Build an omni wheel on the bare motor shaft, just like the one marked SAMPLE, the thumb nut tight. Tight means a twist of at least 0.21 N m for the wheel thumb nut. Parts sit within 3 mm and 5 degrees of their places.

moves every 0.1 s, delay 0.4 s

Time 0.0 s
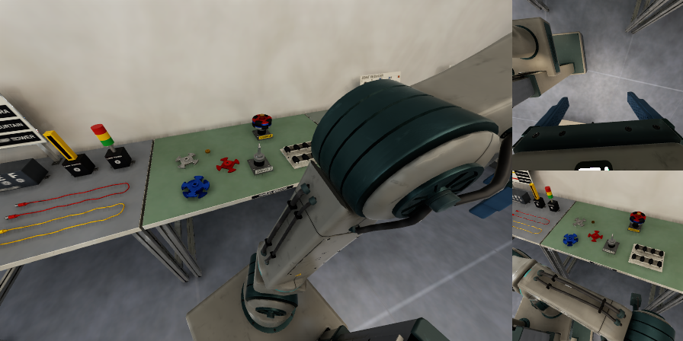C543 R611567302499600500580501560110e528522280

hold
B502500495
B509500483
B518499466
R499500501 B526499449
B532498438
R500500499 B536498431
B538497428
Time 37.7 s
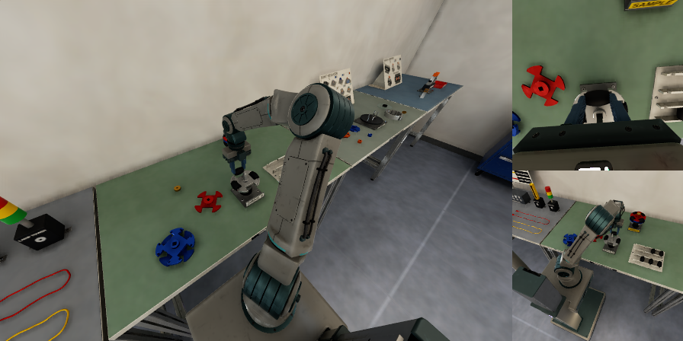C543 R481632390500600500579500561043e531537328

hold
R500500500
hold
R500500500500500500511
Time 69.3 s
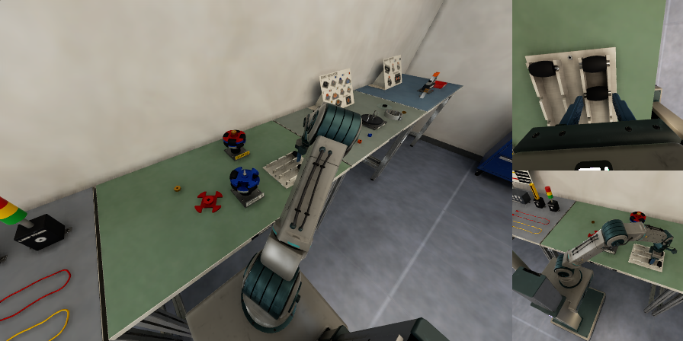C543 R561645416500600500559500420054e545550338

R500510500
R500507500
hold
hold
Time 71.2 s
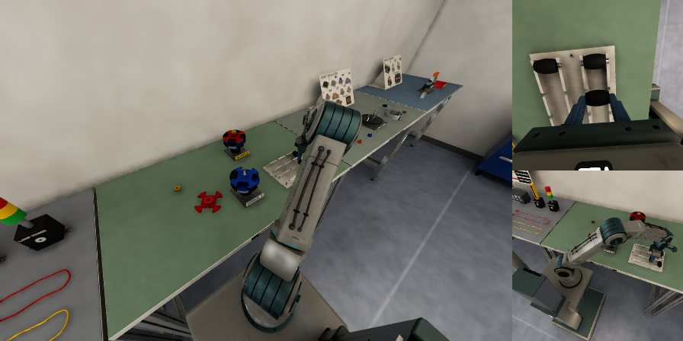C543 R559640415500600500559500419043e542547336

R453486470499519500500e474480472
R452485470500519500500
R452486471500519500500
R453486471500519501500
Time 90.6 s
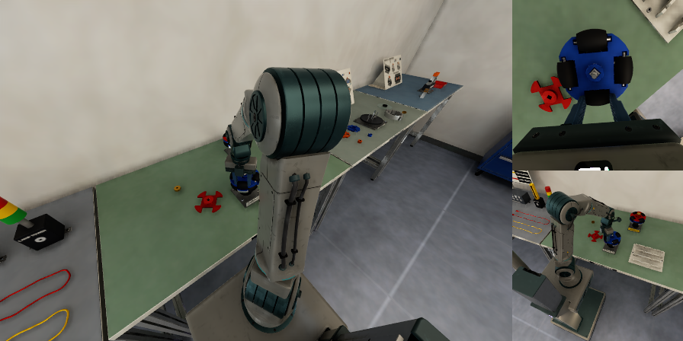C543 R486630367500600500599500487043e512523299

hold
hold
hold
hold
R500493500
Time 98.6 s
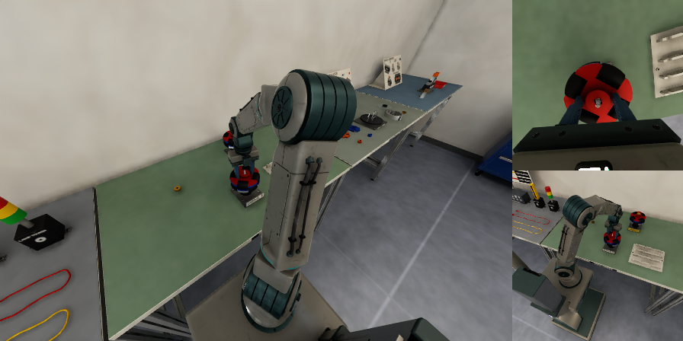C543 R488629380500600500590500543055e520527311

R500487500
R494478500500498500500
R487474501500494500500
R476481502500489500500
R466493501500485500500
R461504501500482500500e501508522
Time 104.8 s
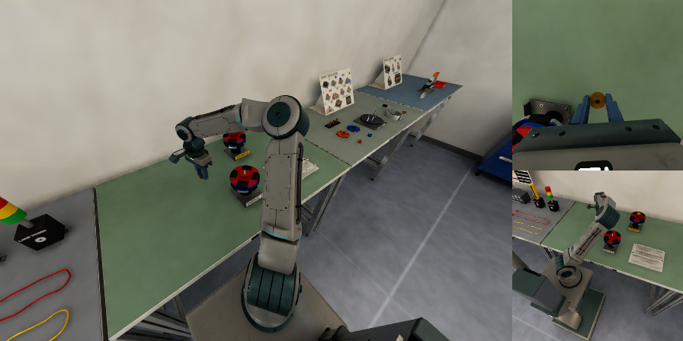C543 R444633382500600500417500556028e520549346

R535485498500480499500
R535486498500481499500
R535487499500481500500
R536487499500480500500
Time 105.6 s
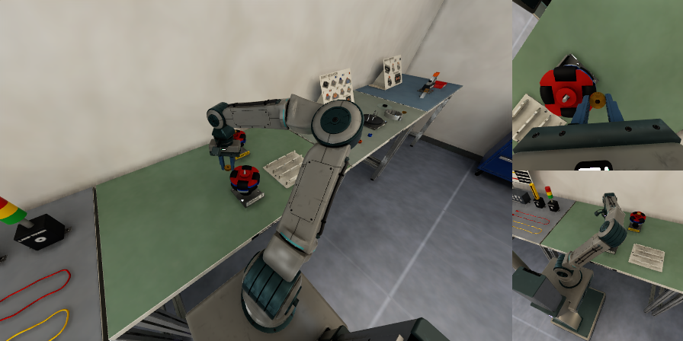C543 R473620380500600500400500502028e547548334

R505508500
hold
hold
hold
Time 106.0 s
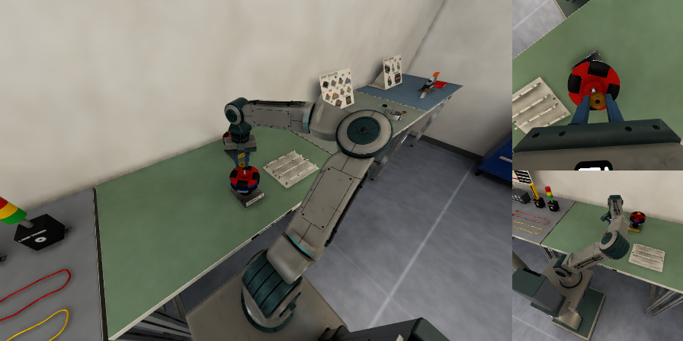C543 R487617380500600500402500480028e558551329

hold
R500503500
R501506500
R501508500
R501508500
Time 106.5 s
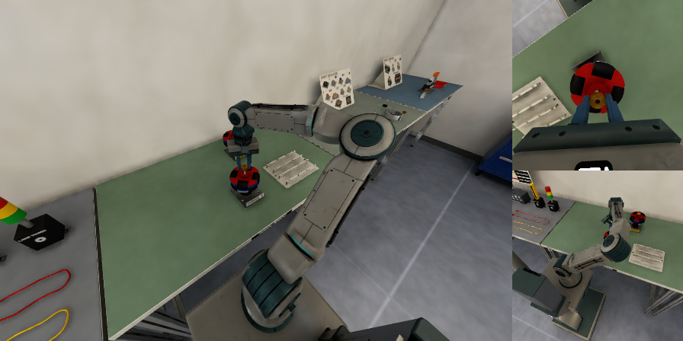C543 R488619380500600500402500478028e560553329

R500509500
R500509499
R500506499
hold
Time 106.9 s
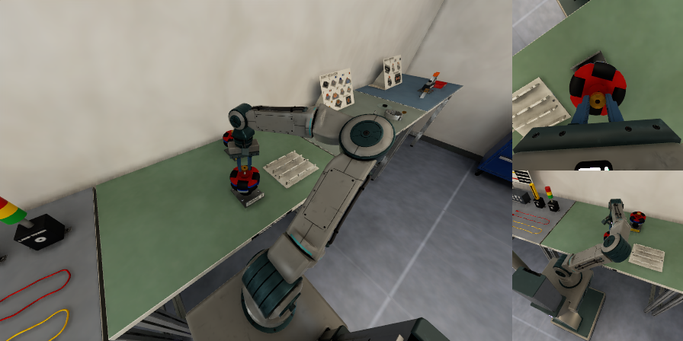C543 R488622380500600500402500478028e560553329

hold
R501502499499523500500
R501502499499546500500
R501502499499558500500
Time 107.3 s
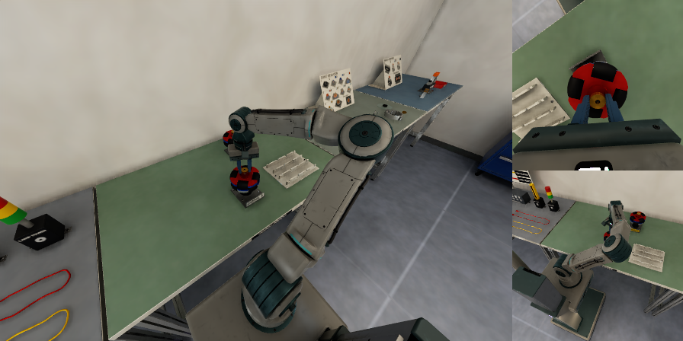C543 R488624380500600501402500478028e560554330

R501501499499559500500
R501501499499559500500
R501501499499559500500e474477484
R501501499499559500500
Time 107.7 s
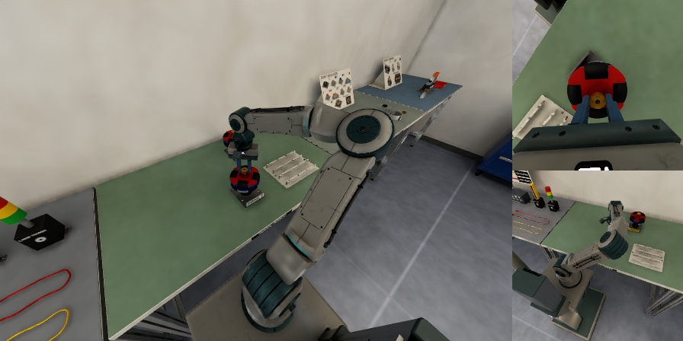C543 R488624380500600501402500519028e557549328

R501501499499559500500
R501501500499559500500
R501501500499558500500
R501501500499558500500e474489489
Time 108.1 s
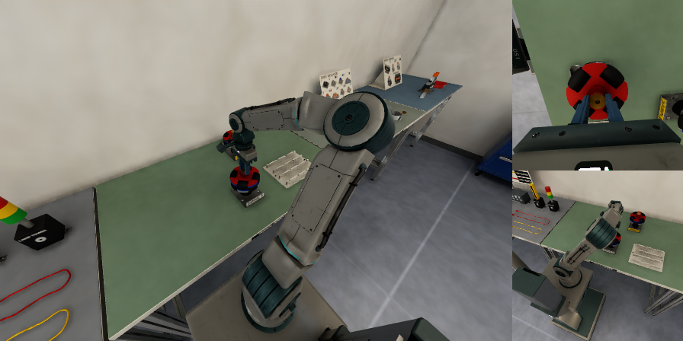C543 R488625380500600501449499586028e547538320

R501501500499559500500
R501501500499559500500
R501501500499559500500e481494494
R501501500499559500500
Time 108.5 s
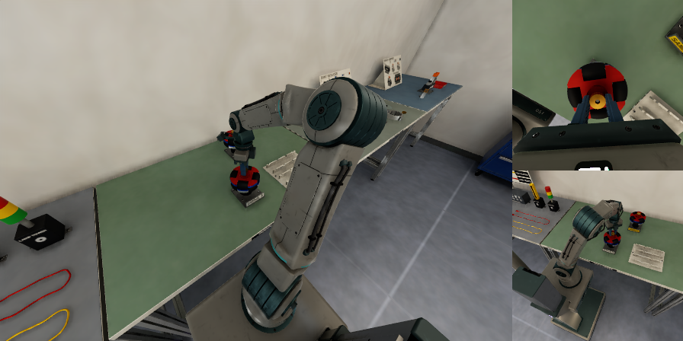C543 R488625380500600500529500596028e534531314

R501501500499558500500
R501501500499558500500
R501501500499558501500e491498498
R501501500500559501500
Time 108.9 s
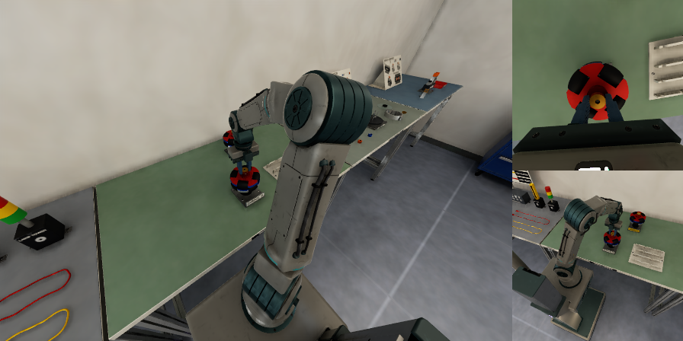C543 R488624380500600500591500542028e525527310

R502501500500559501500
R502501500500558501500
R502500500500558500500e495499499
R502500500500558500500
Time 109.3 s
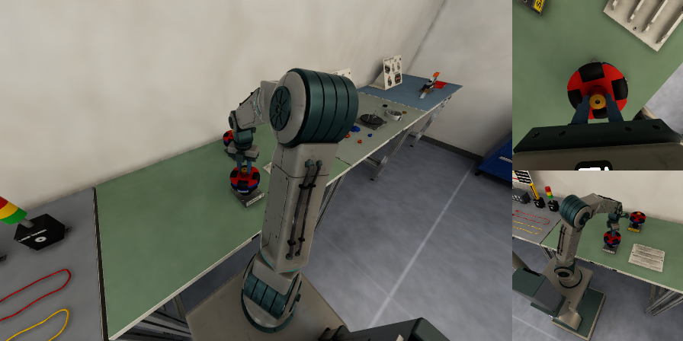C543 R488625380500600500592500461028e519526308

R502500500500558501500
R502500500500558500500
R502500500499559500500
R502500500499559500500
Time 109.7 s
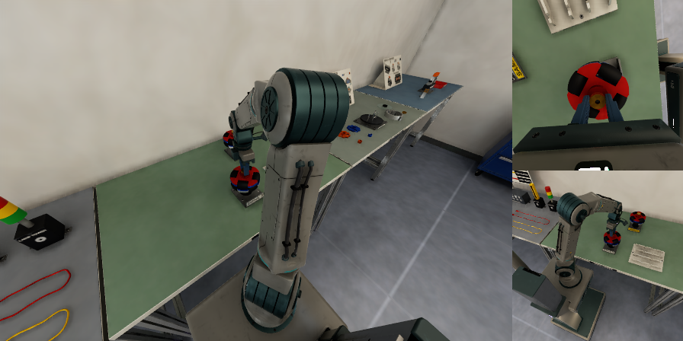C543 R488625380500600500532500405028e516525307

R502500500500555500500
R502500500500539500500
R502500500500521500500
R502500500500511500500
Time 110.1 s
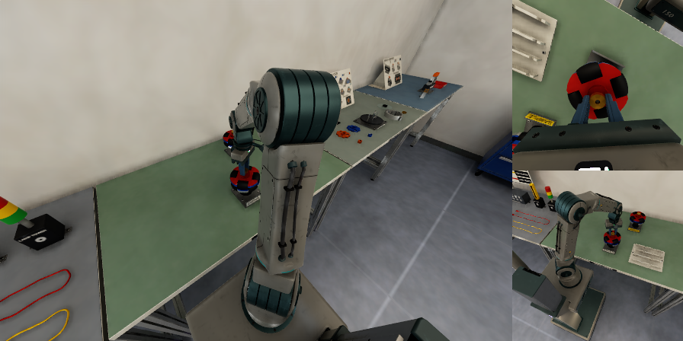C543 R488625380500600500451500413028e513525307

R502500500500509500500e503501501
R502500500500509500500
R502500500500509500500
R502501500499509500500e491499499
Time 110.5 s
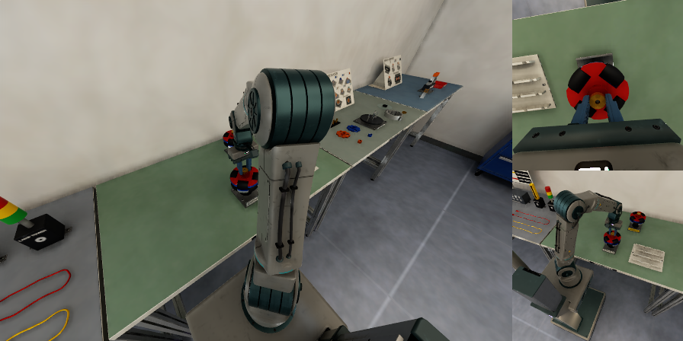C543 R488625380500600500416500446028e511525306

R502501500499508500500e483499497
R502501500500508499500e479499496
R502501500500509499500e479500496
R502501500500509499500e478500496
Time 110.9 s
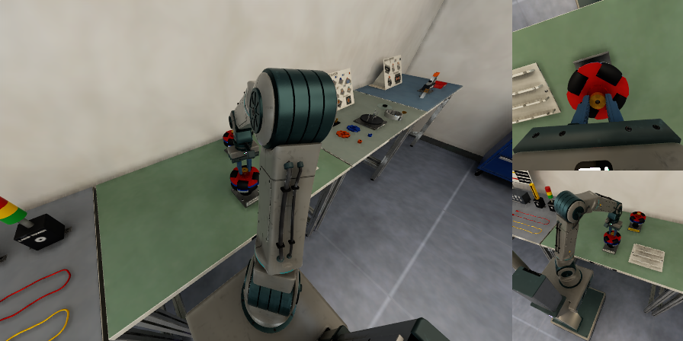C543 R488625380500600500410500457028e512525306

R502501500500509499500e477501496
R502501500500509499500e476502496
R502501500500511499500e473503496
R503501500500512499500e469505496
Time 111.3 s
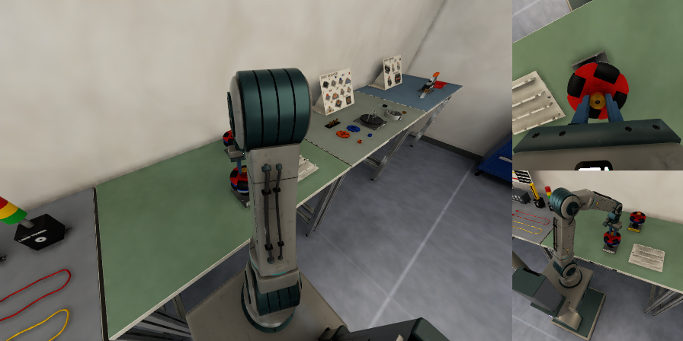C543 R488625380499600500405499469028e504524305

R503500500500513499500e466506496
R503500500500513499500e465508496
R503500500500513499500e466509497
R503499500500513499500e466511498
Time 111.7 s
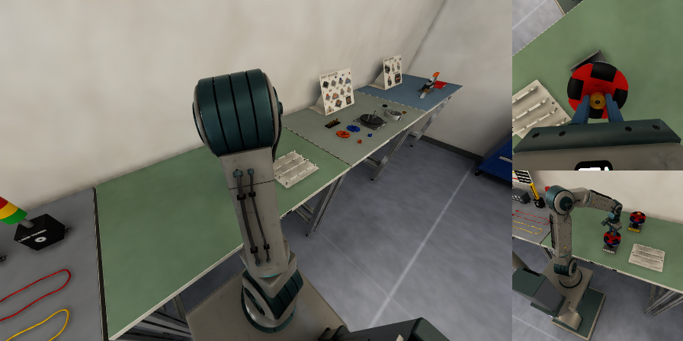C543 R488625380499600500401499484028e494525303

R503499500500513499500e465513499
R503499499500513499500e464515500
R503499500500511499500e471513500
hold
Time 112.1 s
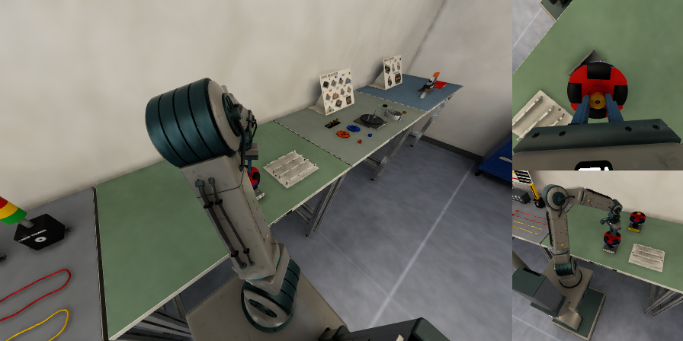C543 R488625380499600500400499503028e481528301

hold
R503499500500500499511
hold
hold
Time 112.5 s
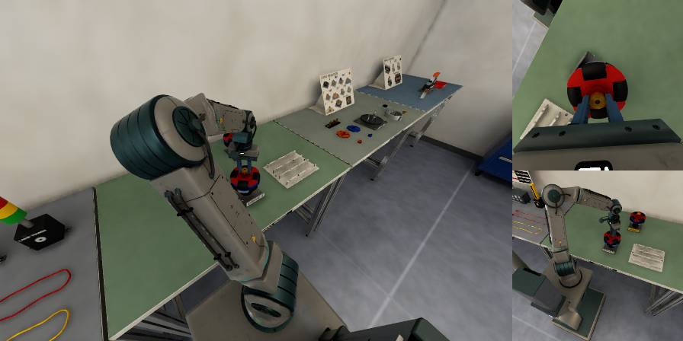C543 R488625380499600500402499519028e468533301

R499500500
R499500500500497500500e497501499
R500500500500479500500e498501499
R500500500500457499500
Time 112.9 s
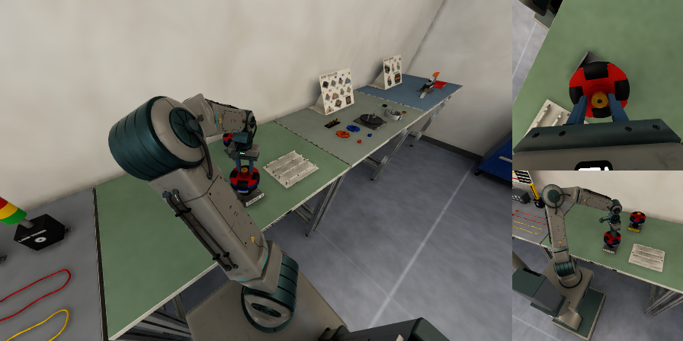C543 R489625380500600500402500520039e467534301

R500500500499445499500
R501500500499442500500
R500500500500442500500
R499500500500442500500
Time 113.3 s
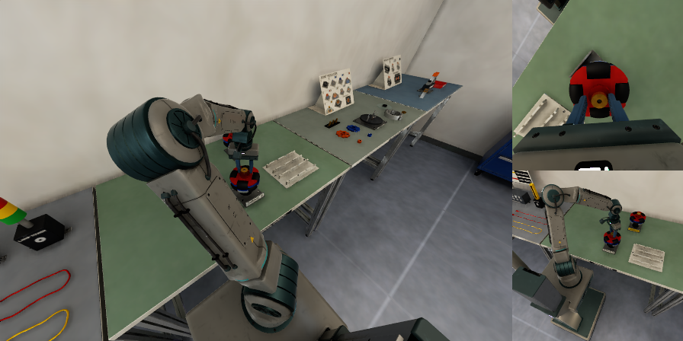C543 R489625380500600500400500500039e466534301

R500500500500442500500
R500500501500442499500
R500500500499443499500
R500500499499443499500
